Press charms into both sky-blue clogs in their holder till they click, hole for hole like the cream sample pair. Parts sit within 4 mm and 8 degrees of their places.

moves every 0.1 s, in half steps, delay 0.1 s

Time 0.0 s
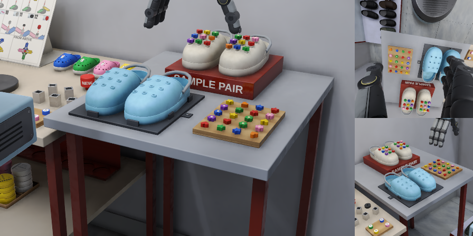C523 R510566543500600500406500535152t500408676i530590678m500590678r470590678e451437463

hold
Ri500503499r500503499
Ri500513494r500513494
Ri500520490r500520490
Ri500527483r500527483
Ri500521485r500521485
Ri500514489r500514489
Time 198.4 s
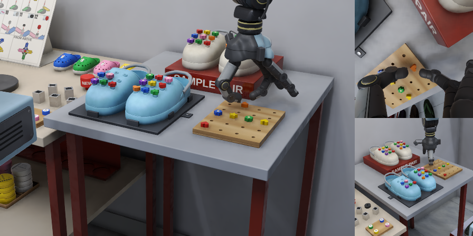C523 R545626577500600499592500540024t500475658i530625657m500522660r470624657e472484523

R498510500
R500506500
hold
R500500500
hold
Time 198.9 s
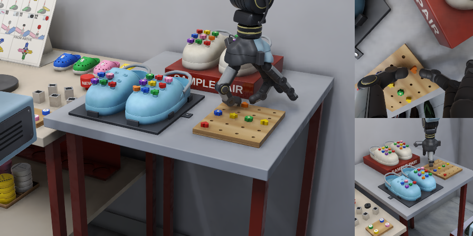C523 R545628576500600500592500540024t500475658i530625657m500522660r470624657e472486523

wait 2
Rm500498500
Rt500504500m500495500
Rm500495500
Rt500504500m500495500
Rt500504500m500495500
Rt500504500m500495500
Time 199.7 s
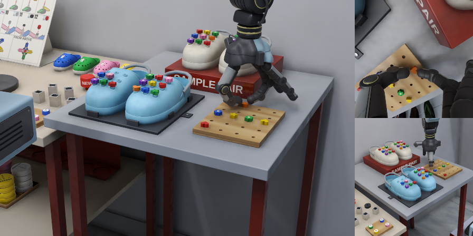C523 R545628577500600500592500540015t500479658i530625657m500517660r470624657e472486523

Rt500504500m500495500
Rt500504500m500495500
Rt500501499i500499501m500498499
Rt500502498i500494505m500496497r500494505
Ri500493506r500493506
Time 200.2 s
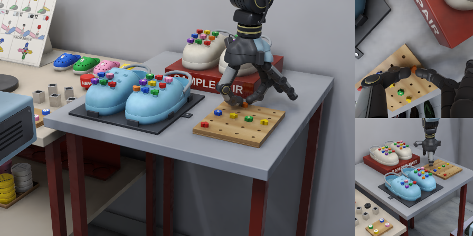C523 R545628577500600500592500540009t500481659i530624658m500513661r470624657e472485523

Rt500504498i500492506m500494497r500492506
Ri500492506r500492506
Ri500492506r500492506
Ri500492505r500493505
Ri500494504r500493505
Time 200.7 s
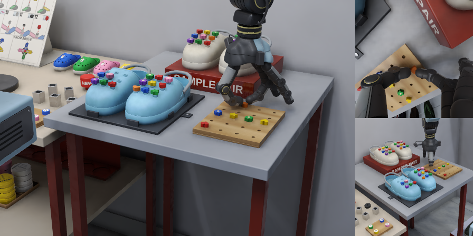C523 R545628577500600500592500540009t500481659i530612667m500513660r470612667e472485523

Rt500503498i500503498m500495498r500503498
Ri500503498r500503498
Ri500503498
Ri500503498r500503498
Ri500503498r500503498
Ri500503498r500503498
Ri500503498r500503498
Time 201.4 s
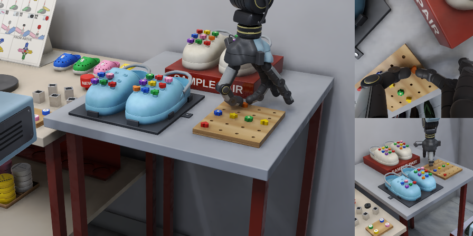C523 R545628577500600500592500540009t500481658i530614665m500513660r470615665e472485523

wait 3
R500498500
R500494500
R500488500
R500480500
R498468500
R494454500
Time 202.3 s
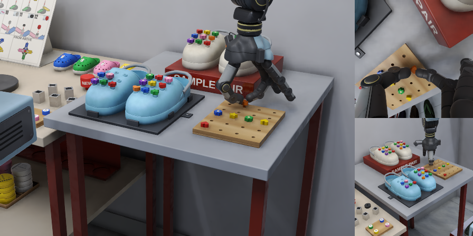C523 R545626577500600500592500540009t500481658i530616664m500513661r470617664e472484523

R478436501500496500500e469458486
R458424502500490500500e457444481
R424426504500480502500e443432477
R396436502500472502500
R378452501500466500500
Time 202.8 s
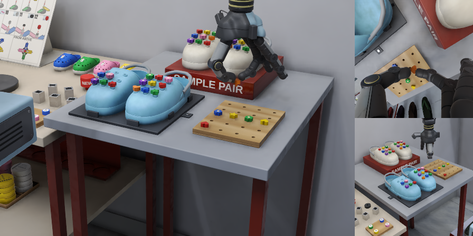C523 R537610577500600500589500546009t500481658i530616664m500513661r470617664e463473519

R372462502500464500500
R368474504498462502500
R368480504498460502500
R366488504498460502500
R368490504500462502500
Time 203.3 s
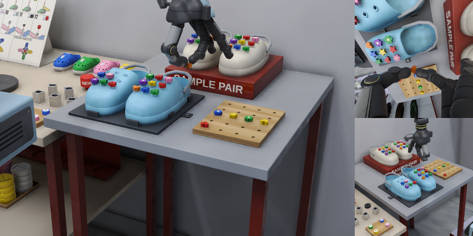C523 R505602578500600501570499571009t500481658i530616664m500513661r470617664e446457511

R376498503498468502500
R388500503498474500500
R404506502500478500500
R422508501500484502500
R444514501500490502500
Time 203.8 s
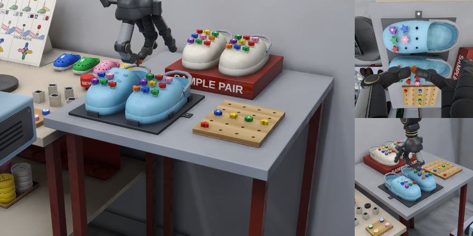C523 R475601578501600500548499588009t500481658i530616664m500513661r470617664e434449507

R458516504
R472518500
R484516499
R496514500
R500510500
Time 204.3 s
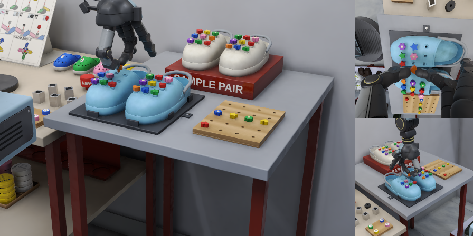C523 R465605578500600500544500590009t500481658i530616664m500513661r470617664e430449508

hold
hold
R500500500500498500500
hold
hold
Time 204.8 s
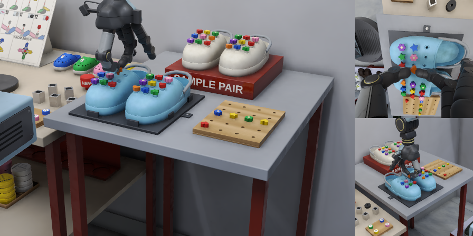C523 R465606579500600500544500590009t500481658i530616664m500514661r470617664e431450509

hold
hold
R500504500
R502510500
R502514500
R502512500
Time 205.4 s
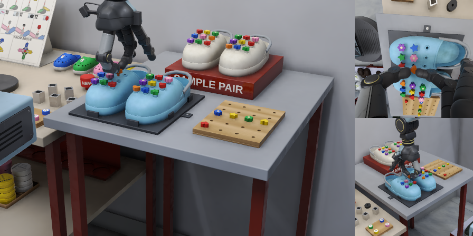C523 R465607579500600500544500590009t500481659i530616664m500514661r470617664e431450510

R500510500
R500508500
R500510500
R500508500
R500508500
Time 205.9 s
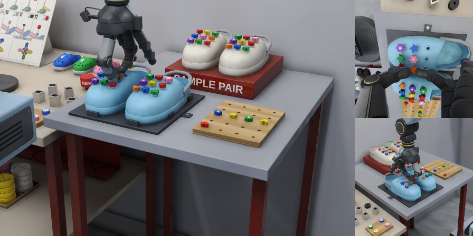C523 R465610579500600500544500590009t500481659i530616664m500514661r470617664e432452511

R500506500
R500506500
hold
hold
R500500500t500502499i500502499m500498499r500501499
Rt500500501i500501500m500499500r500501500
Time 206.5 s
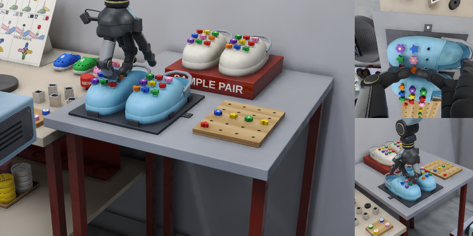C523 R465611579500600500544500590010t500481658i530616664m500513661r470617664e432452512

R500498500t500499500i500499500m500501500
Rr500499501
Rt500498500i500502498m500502500
Rt500496500i500510492m500506500r500503497
Rt500494499i500510492m500508499r500505495
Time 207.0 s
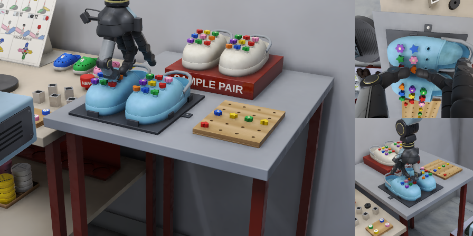C523 R465611579500600500544500590012t500479659i530613667m500515661r470617664e432452512

R500498500t500496499i500509493r500505496
R500494500i500505496m500504500
R500492500i500503497
R504490506502500500500r500505496
R505492512504500498500r500504496
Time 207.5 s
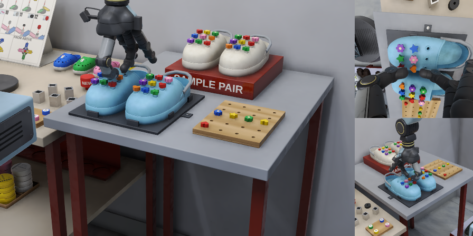C523 R465610579500600500544500590024t500475658i530623658m500522660r470621660e432452511

R509494521506500496500t500501500r500503497
R509498521508500496500r500504497
R509502517506500496500
R505508510504500498500r500503497
R502512506r500501499
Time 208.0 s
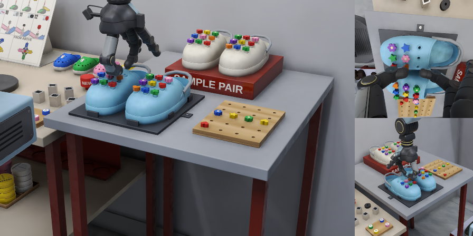C523 R467609583503600505543494590024t500475658i530624657m500522660r470624657e432452511

R500516502
R500518498
R500522498
R500522500t500497503
R500522502t500496505
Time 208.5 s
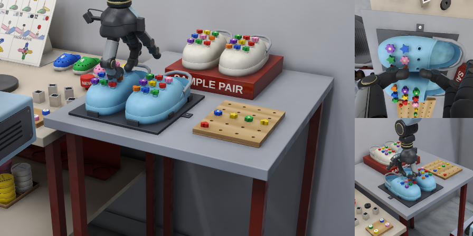C523 R467611583502600505543494590021t500478654i530624657m500522660r470625657e433453513

R500522502502500498500
Rt500495507
Rt500494508
Rt500493509
hold
R500512502t500492510
R500494502t500491510
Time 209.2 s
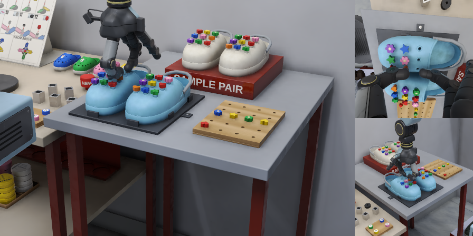C523 R467611583503600505543494590021t500478654i530624657m500522660r470625657e433453513

R502478500t500491510
R506464494t500492507
R529458486502502500500t500496502
R559462477500508500500t500503496
R590480467498514502500t500505494
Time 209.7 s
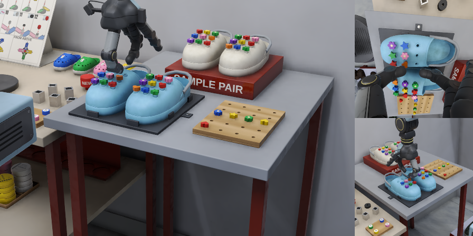C523 R469605583503600506544493590030t500470664i530624657m500522660r470625657e432450509

R611498458498520502500t500505495
R621512455498524502500
R625522453498526502500
R623528453496526502500
R625530453496528502500
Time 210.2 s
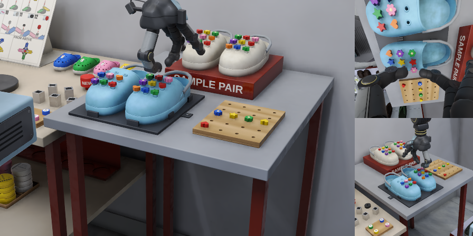C523 R496604573502600504558496581024t500475658i530624657m500522660r470625657e444452507

R623532455498528502500
R621536455498526502500
R613538457498522500500
R601536460498520500500
R584532469500516500500
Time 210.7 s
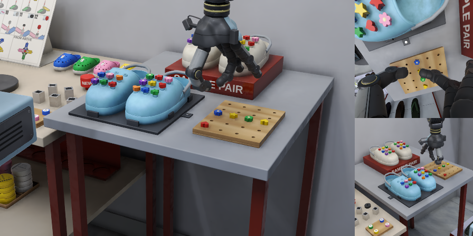C523 R526613561500600501575499566024t500475658i530624657m500522660r470625657e461463509

R570530474500512500500
R553528479
R539526484500504498500
R525522489
R516518495
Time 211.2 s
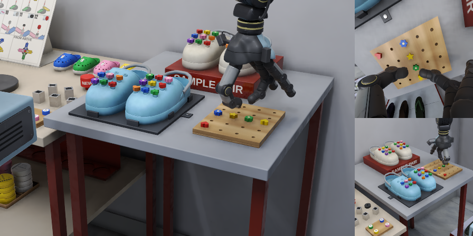C523 R543621555500600500581500559024t500475658i530624657m500522660r470625657e473471509

R508516498
R502512498
R500506500500500500500
hold
hold
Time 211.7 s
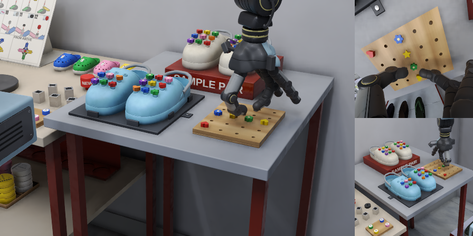C523 R545624554500600500581500558024t500475658i530624657m500522660r470625657e475474510

hold
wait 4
R500506500
R500512500
R500516500
R500514500
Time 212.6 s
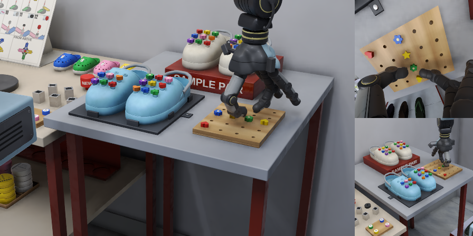C523 R545626555500600500581500558024t500475658i530624657m500522660r470625657e475474510

R500512500
R500510500
R500506500
hold
R500500500
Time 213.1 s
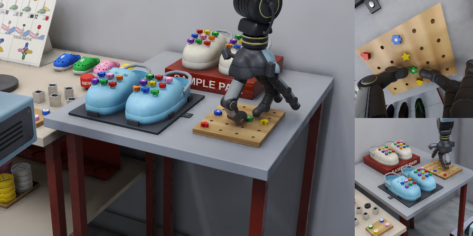C523 R545628555500600500581500558024t500475658i530624657m500522660r470625657e476476511

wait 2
Rt500503500m500496500
Rt500504500m500495500
Rm500495500
Rt500504499m500495500
Rt500504499m500495500
Rt500504500m500495500
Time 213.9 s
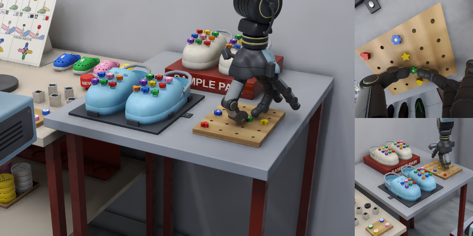C523 R545628555500600500581500558015t500479658i530624657m500517660r470625657e477476511

Rt500501500m500498500
Rt500501499i500498501m500497498r500498502
Rt500501498i500493506m500496497r500493506
Rt500503498i500492506m500495498r500493506
Ri500493506r500492506
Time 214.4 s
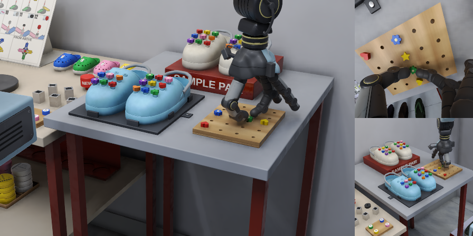C523 R545628555500600500581500558011t500480658i530620660m500514660r470621660e476476511

Ri500492506r500492506
Ri500493505r500492506
Ri500492505r500492505
Ri500494504
Ri500503498r500503498
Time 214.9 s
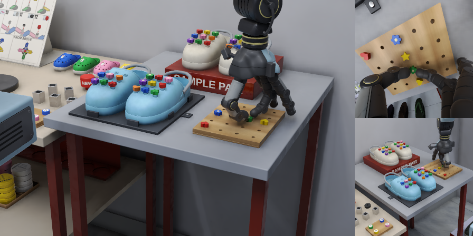C523 R545628555500600500581500558011t500480658i530609669m500514660r470609669e476476511

Ri500503498r500503498
Ri500503498r500503498
Ri500503498r500503498
Ri500503498
Ri500503498r500503498
Ri500503498r500503498
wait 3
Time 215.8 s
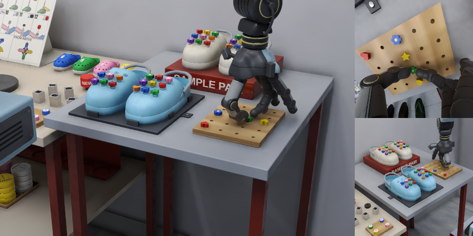C523 R545628555500600500581500558011t500480658i530615665m500514660r470616664e476476511

R500498500
R500494500
R500488500
R498480500
R494468502
R486458505
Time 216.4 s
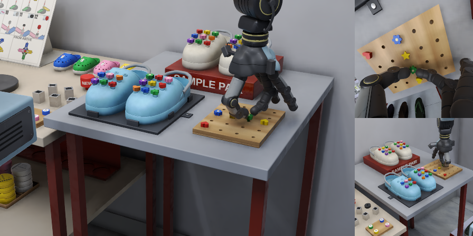C523 R545626555500600500581500558011t500480658i530615665m500514661r470616664e476475510

R465448514
R440442525
R414442537
R395446542e417454509
R385454547e413458509
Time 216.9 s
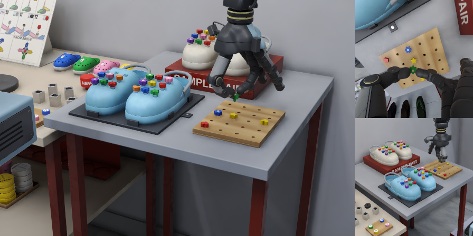C523 R534613559500600501581499558011t500480658i530615665m500514661r470616664e465465509

R381458549498502502500e418462505
R381462549
R381466549500502500500
R377472549500502500500
R379474549
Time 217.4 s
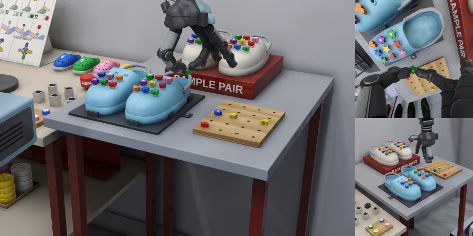C523 R505603571500600500582500557011t500480658i530615665m500514661r470616664e444455510

R385482547
R395488544
R412498537
R428504530500502502500
R447514521
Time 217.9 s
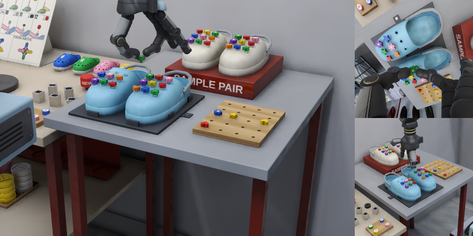C523 R477599582501600500583500556011t500480658i530615665m500514661r470616664e429451511

R463520516
R479522509
R490520503
R498516500
R500510500
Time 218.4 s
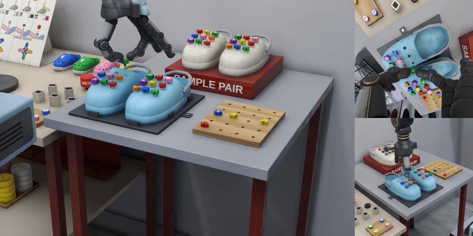C523 R468603586500600500583500556011t500480658i530615665m500514661r470616664e426453514

hold
R500502500
R500500500
hold
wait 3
R500504500
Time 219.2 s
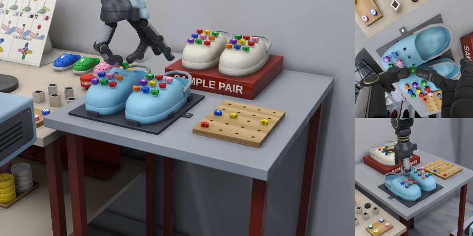C523 R468605586500600500583500556011t500480658i530615665m500514661r470616664e426454515

R500510500
R502514500500498498500
R502512500
R500510500
R500510500
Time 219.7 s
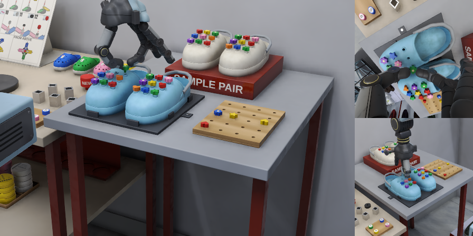C523 R468607586501600500583500556011t500480658i530615665m500514661r470616664e427455516

R500510500
R500508500
R500508500
R500508498
hold
